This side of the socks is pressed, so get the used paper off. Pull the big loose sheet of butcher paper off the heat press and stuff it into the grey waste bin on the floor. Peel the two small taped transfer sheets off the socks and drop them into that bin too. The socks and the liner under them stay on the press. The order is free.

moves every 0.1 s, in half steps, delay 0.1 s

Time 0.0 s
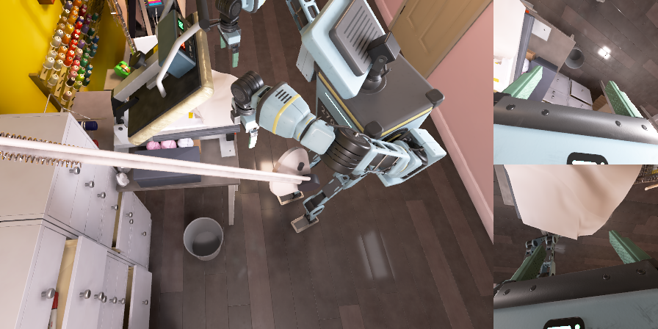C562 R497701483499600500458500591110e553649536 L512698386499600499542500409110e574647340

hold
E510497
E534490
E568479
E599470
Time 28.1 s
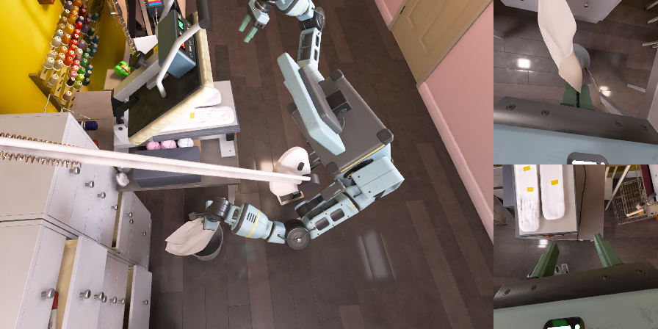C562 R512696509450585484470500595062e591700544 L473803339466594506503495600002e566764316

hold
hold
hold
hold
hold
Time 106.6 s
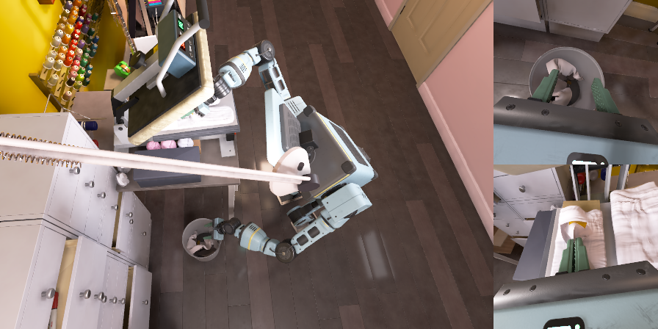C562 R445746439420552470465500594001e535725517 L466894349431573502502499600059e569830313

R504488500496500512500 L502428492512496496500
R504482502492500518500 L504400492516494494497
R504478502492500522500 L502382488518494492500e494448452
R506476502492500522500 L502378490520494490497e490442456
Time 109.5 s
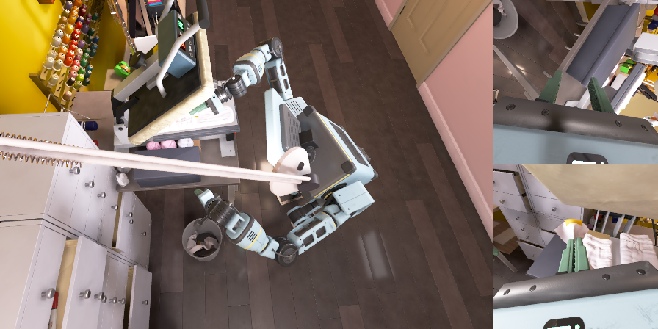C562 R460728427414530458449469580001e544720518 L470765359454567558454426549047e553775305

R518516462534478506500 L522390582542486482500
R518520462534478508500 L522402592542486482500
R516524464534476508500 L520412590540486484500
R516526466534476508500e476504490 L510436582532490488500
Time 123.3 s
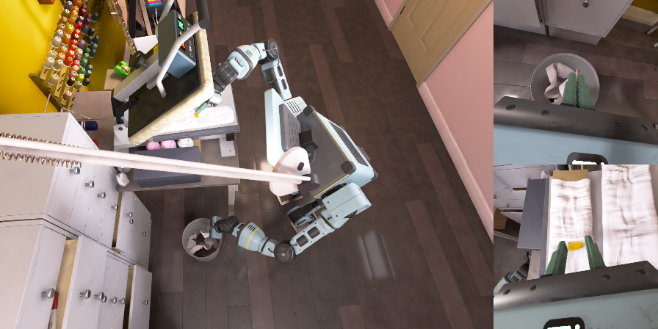C562 R462741446437574477465500594031e540723518 L464893350431573501502500600002e567830316

L498584510e496526556
L500582510
L500568508
L500546506
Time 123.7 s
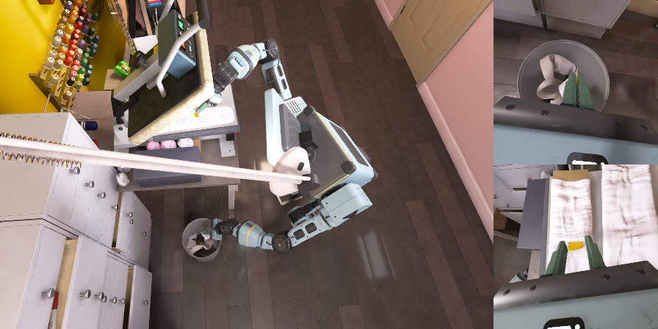C562 R462741446437574477465500594031e540723518 L464911352431572501502500600002e566835329

L500524502
hold
hold
L500500500500500500520
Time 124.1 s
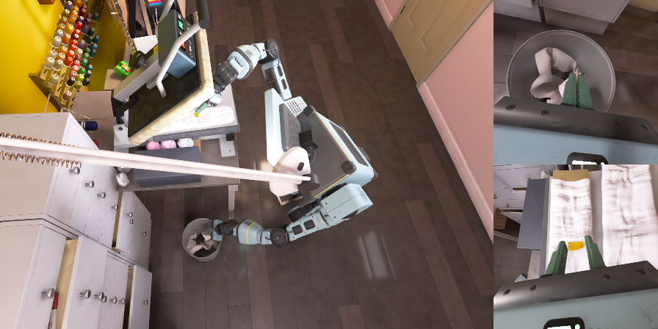C562 R462741446437574477465500594031e540723518 L464915353431572501502500600002e565836332

hold
hold
L500498500
L500498500500500500521
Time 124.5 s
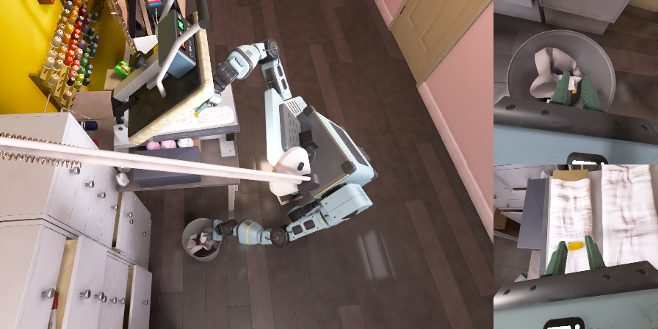C562 R462741446437574477465500594031e540723518 L464915353431572501502500600022e565836332

hold
L500498500500500500525
L500496500
hold
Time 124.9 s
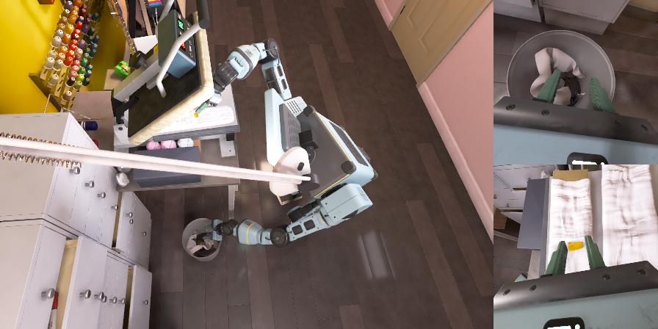C562 R462741446437574477465500594031e540723518 L464915353431572501502500600062e566836332

L500496500
L500494500
L500482496
L504464494
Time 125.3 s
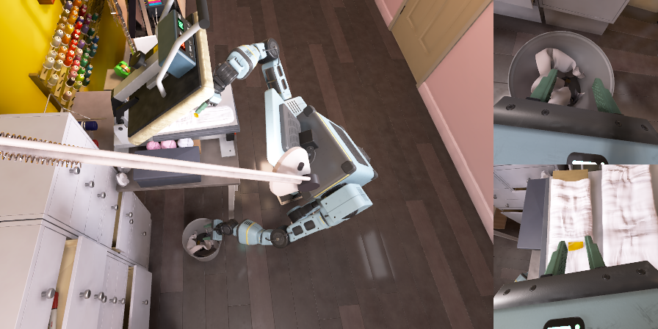C562 R462741446437574477465500594031e540723518 L464914353431572501502500600062e566836330

L508444490
L510430486
L510432486e508476442
L510444488
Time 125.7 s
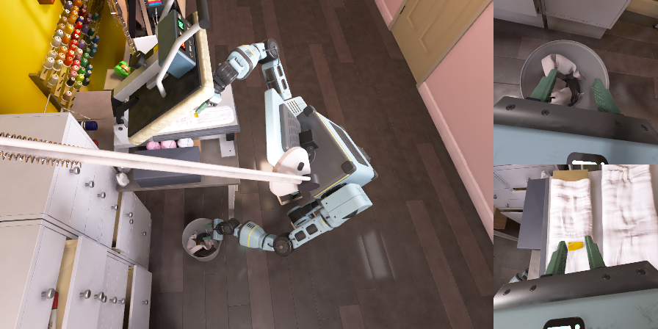C562 R462741446437574477465500594031e540723518 L466901351431572501502500600062e569833317

L506464492
L502486496
hold
hold
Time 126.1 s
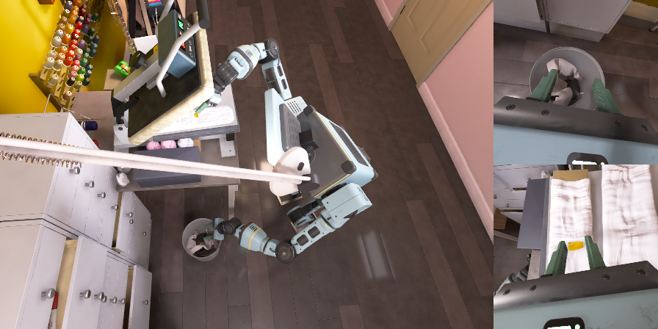C562 R462741446437574477465500594031e540723518 L467895349431572501502500600062e570831313

R500500502504496502497 L500480500504500498497
R500500502506490504500 L500456498508498496494
R502500502510480506500 L500422492512496494500
R502500502516474510500 L502396490516494492497
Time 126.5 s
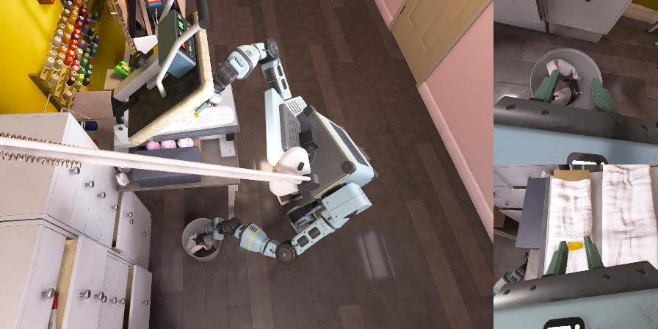C562 R462741446437574476460496592028e539725520 L467888349432573503501496600056e570827309

R502500502518470512500 L502376488520492492500e494446450
R502498502520468512500 L504370490522494490496
R502500504520468512500 L504368488522494490500
R502500502520468512497 L502368488522494490497
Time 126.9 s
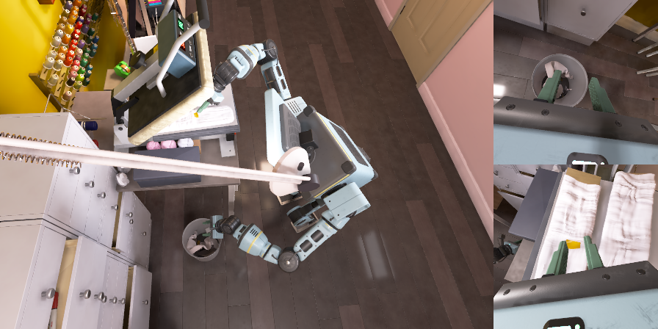C562 R463741447437572472441479578028e538728522 L467861346437576511495481598049e568816299

R502500502518468510497 L502368488522492490500
R502502502520468510500 L502366490522492490500e486438480
R502502504520468512500 L504368494522492488500
R502500502518468512500 L504370498526492488500
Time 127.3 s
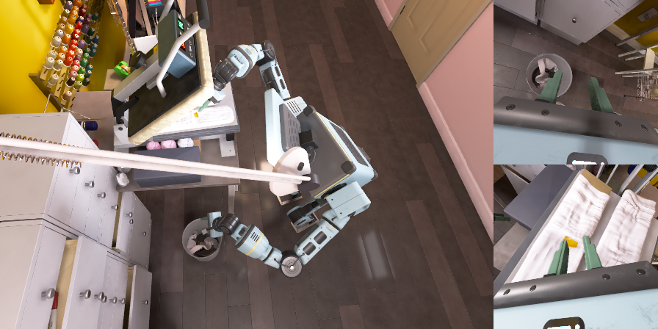C562 R463742447438571467427463558025e537732525 L468833344441578521487466593046e566803295

R502500502518468512500 L502370510530490486500
R502500502520468512500 L502370518534488484500
R504500504520468512500 L504368526536488484500
R504500504520468512500 L504370528538488484500
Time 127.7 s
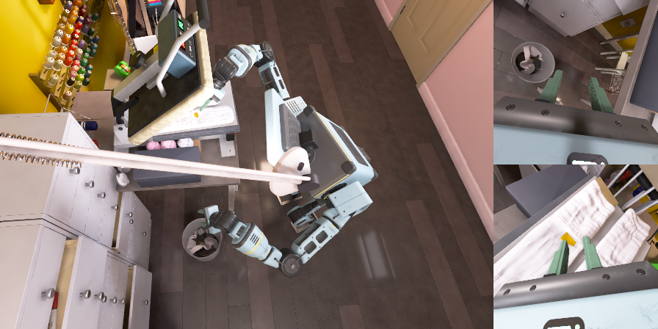C562 R464742448440571463420450533025e536736526 L469804347448578535474447581046e560791297

R502500502520468512500 L502370530540488482500
R502502502520468510497 L502368532540486482500
R502502504518468510500 L506372540538486484500
R504500504518468512500 L512378550538486484500
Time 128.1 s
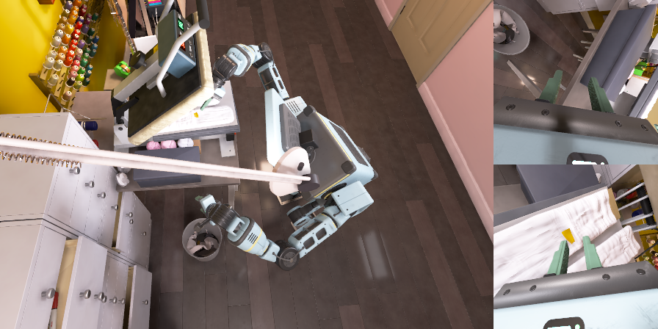C562 R464742448444572460420440505022e534738527 L469775354453571552459430559046e554778303

R504500504520468512500 L516386566540486482500
R502502502520468512500 L520394580542488482500
R502502502518468512500 L522400590542488482500
R500504502518470510500 L520408590540486484500
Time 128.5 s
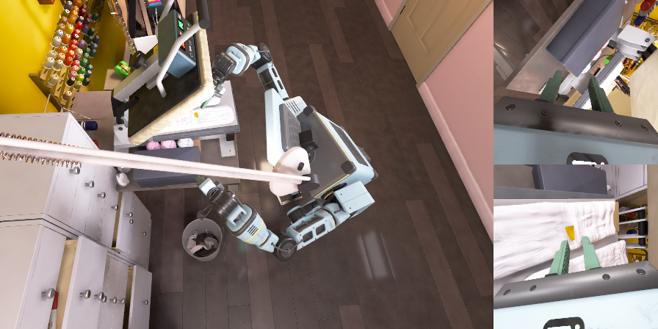C562 R465742449447573457428434477022e533740528 L473750369456559567445423531046e550769311

R498506500516474510500 L512432582532488486500
R496510494512478508500 L502458568522494490500
R494512492510482506500 L494484546512496496500
R494512494510484506500 L492500526506498498500
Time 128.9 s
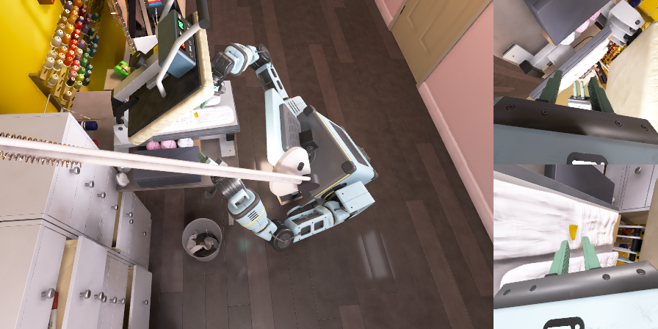C562 R464744449451575455439434457022e532740527 L475737386455549575436424511046e548765318

R496508494508488506500 L494506510502500500500
R496506496504492502500
R498502498502496500500
R500500500 L500500500
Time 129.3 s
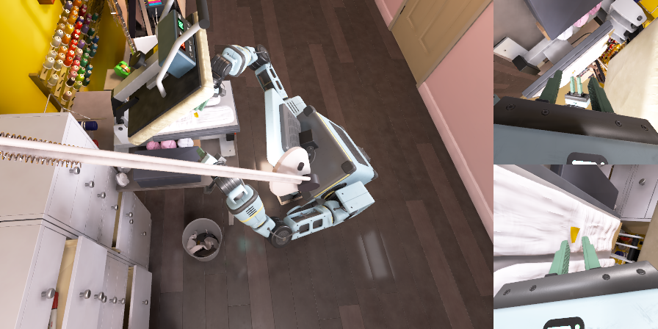C562 R463745448452575455445434449022e531740526 L474738388455548575436424510046e547766318

hold
hold
R494506500
R490512498
